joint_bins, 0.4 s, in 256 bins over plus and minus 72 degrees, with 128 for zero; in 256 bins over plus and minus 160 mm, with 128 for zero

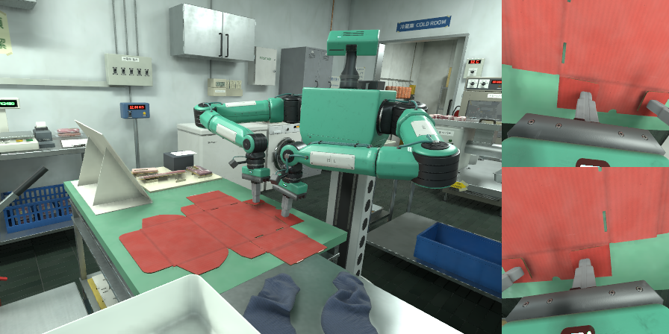R joints 83 43 -100 123 -103 74 -88, 454 -129 22, 3 11 -99, -17 -98 -11, 0. L joints 79 26 -93 111 79 -80 76, 479 21 22, -1 -10 -99, -16 -98 10, 0. Torso joints 623. Base. Camera 1260 537 427, -73 -63 -26, -66 75 4

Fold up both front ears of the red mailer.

132 129 130 130 133 133 128 0 131 128 130 130 131 124 129 0 128 128 128 128
